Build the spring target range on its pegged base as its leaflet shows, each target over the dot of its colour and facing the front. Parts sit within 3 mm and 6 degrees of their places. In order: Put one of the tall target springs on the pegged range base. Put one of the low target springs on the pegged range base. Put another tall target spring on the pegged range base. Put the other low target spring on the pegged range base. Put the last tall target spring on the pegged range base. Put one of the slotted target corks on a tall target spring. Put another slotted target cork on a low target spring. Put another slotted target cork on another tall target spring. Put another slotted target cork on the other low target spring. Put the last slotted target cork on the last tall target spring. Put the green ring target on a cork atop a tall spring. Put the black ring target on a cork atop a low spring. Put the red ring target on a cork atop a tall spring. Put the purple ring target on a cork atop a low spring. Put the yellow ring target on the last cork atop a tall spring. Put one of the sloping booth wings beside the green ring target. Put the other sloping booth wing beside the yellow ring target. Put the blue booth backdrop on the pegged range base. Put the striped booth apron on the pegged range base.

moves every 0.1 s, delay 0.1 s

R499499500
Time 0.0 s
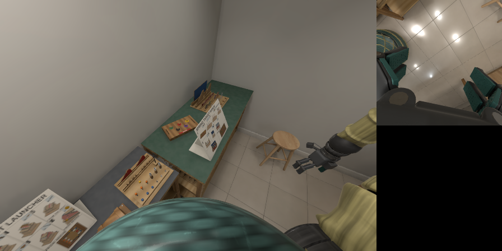C546 R660662326499600500600501508112e629491301

B500500498
B500500493
R500500499 B500500487
B500500480
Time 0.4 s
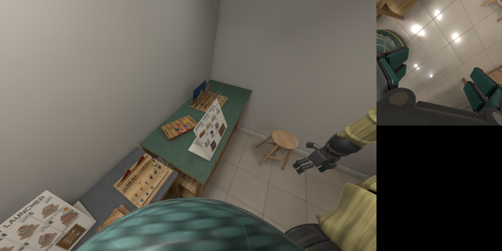C546 R660662326499600500600501508112e630491301

B500500474
R500499499 B500500467
R500499499 B500500461
B500500455
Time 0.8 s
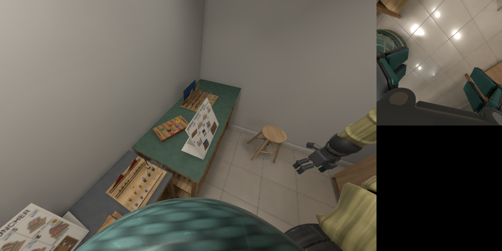C546 R660662326499600500600501508112e630491301

B500500450
R500500499 B500500445
B500500440
B500500435
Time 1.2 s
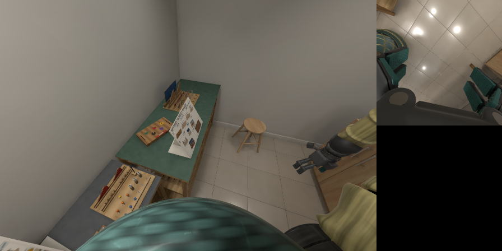C546 R660662326499600500600501508112e630491301

R499499498 B500500431
B500500427
B500500424
B500500422
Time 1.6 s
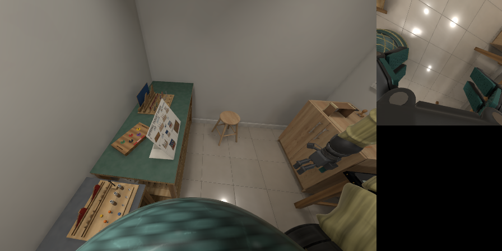C546 R660662325499600500600501508112e630491301

B500500420
R500499499 B500500418
B500500417
B500500417
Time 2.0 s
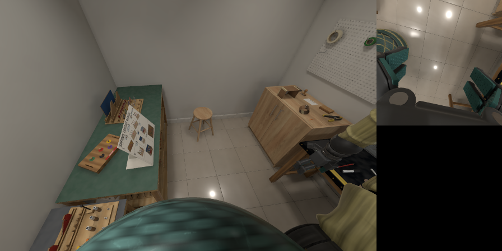C546 R660662325499600500600501508112e630491301

B500500416
B500500416
B500500418
B500500420
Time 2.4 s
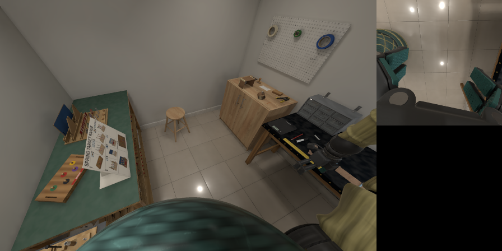C546 R660662325499600500600501508112e630491301

B500500421
B500500424
B500500427
R498499500 B500500430
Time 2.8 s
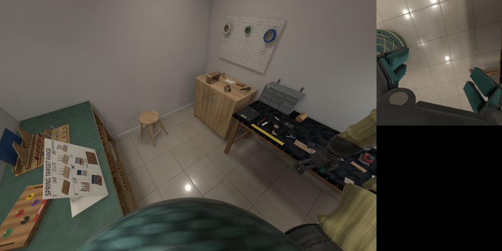C546 R660662325499600500600501508112e630491301

B500500435
R499499501 B500500440
B500500444
B500500449
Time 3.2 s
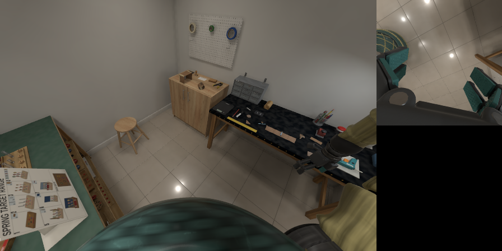C546 R660662326499600500600501508112e630491301

B500500455
R498499500 B500500461
B500500466
B500500472
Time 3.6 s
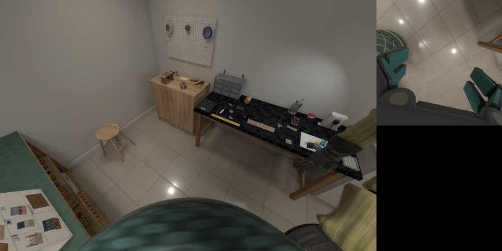C546 R660662326499600500600501508112e630491301

R499500501 B500500480
B500500486
B500500493
R498499501 B501500499
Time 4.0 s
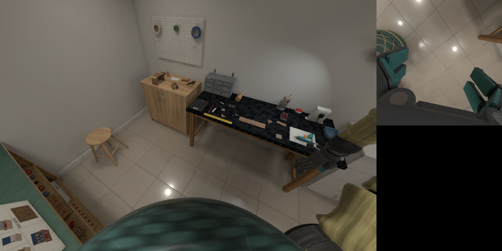C546 R660662326499600500600501508112e630491301

B504500504
B509500509
B515500514
B520500518
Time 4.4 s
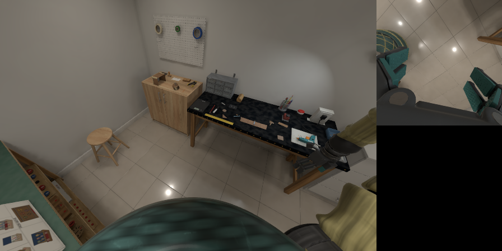C546 R659662326499600500600501508112e630491302

B525501522
B530501527
B534501529
R499500502 B539501533
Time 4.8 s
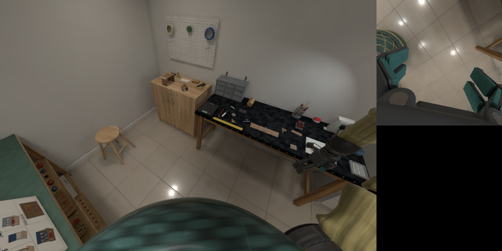C546 R659662326499600500600501508112e630491302

B543501538
B547502542
R498499501 B551502546
B555502547
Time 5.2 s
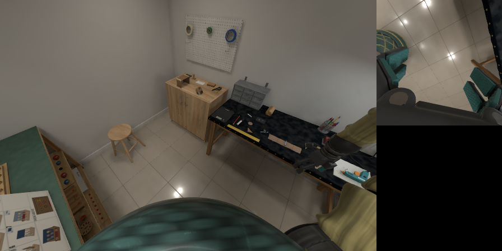C546 R659662327499600500600501508112e629491302

B558503550
B561503554
B564503554
B566504557
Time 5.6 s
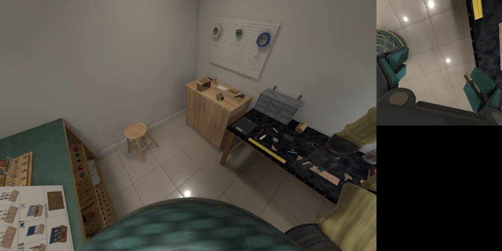C546 R659662327499600500600501508112e628491302

B567504560
B570504560
B571504561
B572504562
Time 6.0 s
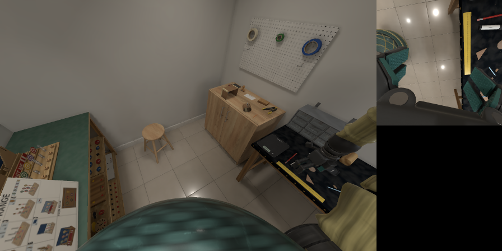C546 R657663326499600500600501508112e625490302

R495498500 B573504563
B573505563
B572505563
B571504561
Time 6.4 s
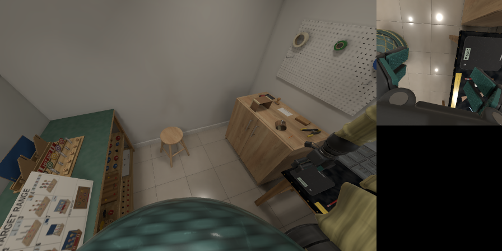C546 R653663326499600500600501508112e619489302

B571504560
B570505561
B568504559
B566504555
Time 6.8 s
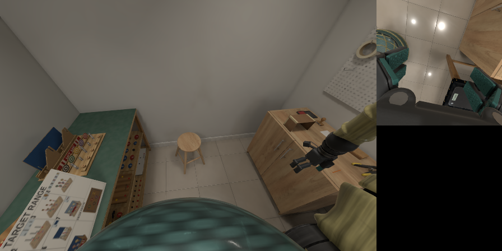C546 R650663326499600500600501508112e614488302

B564504555
B561504552
B558504550
R499500500 B554503546
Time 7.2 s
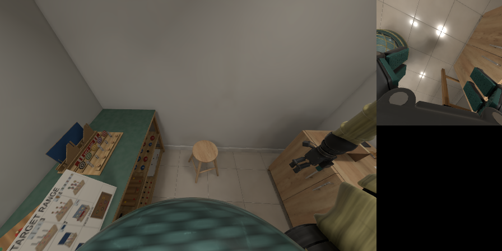C546 R650662326500600500600501508112e614487302

B551503542
B548503540
B543502535
B539502530
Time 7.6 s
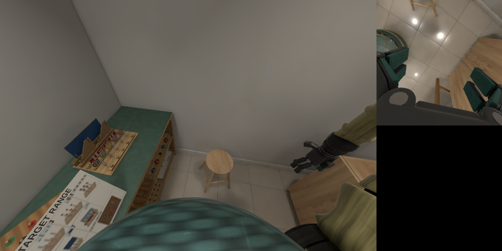C546 R656661326500600500600500508112e624489302

B535502527
R509505498 B530501522
B525501517
R501500498 B520501514
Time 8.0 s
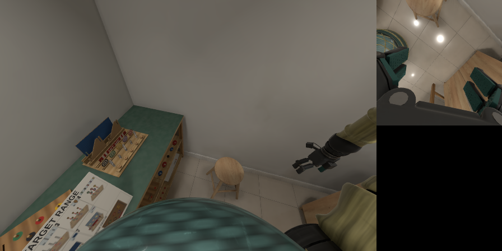C546 R659663326499600500600501508112e628491301

B515501510
B510500506
R495496498 B505500503
B501500504
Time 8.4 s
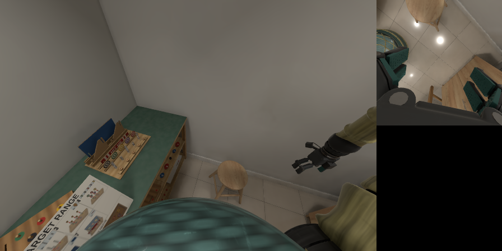C546 R657662326499600500600501508112e625490301

B500500511
B500500520
B499500527
R503503502 B499500534
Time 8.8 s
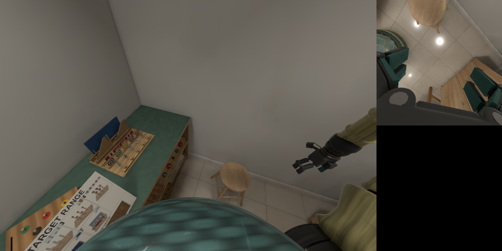C546 R660662326499600500600501508112e630491301

R500500500 B500500542
B500500549
R495497501 B499501555
R495498501 B499501561
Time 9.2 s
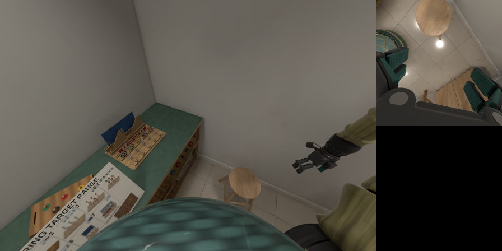C546 R657663326499600500600501508112e626490301

R495498500 B500501567
B500501571
B499501574
B499501578
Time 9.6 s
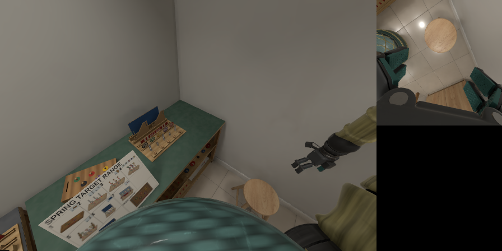C546 R658662326500600500600500508112e627490302

B500501581
R502501500 B500501581
B499501580
B499501581
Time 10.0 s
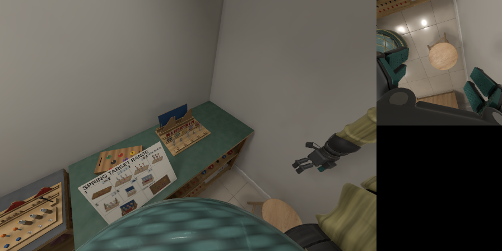C546 R659663327499600500600501508112e629491302

B499501580
B499501578
B499501574
B499501570
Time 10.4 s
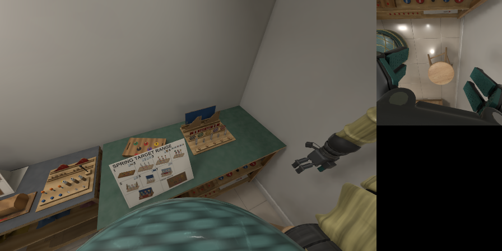C546 R658662327499600500600501508112e627490302

B499501565
B499501560
R502501499 B499501554
B499501547
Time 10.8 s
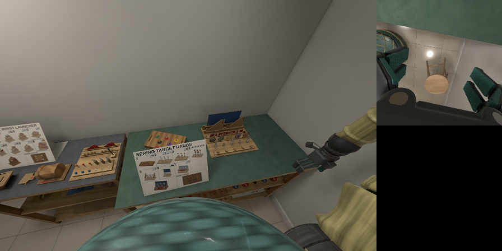C546 R659662327499600500600501508112e629491302

R500499499 B499501539
B499501532
B499501524
B500501515
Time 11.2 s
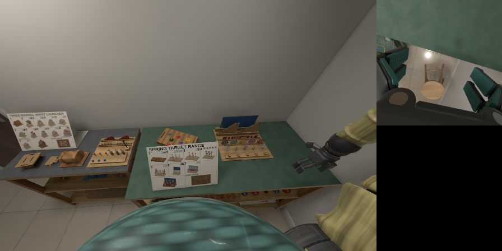C546 R660662327500600500600500508112e630491302

R501500498 B500501507
hold
hold
hold
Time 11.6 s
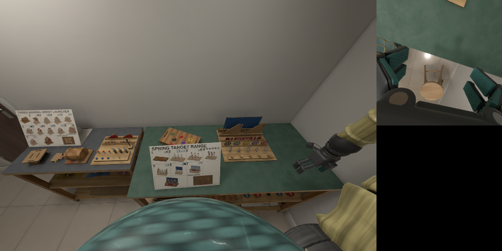C546 R659662326499600500600501508112e629491302

hold
hold
hold
hold
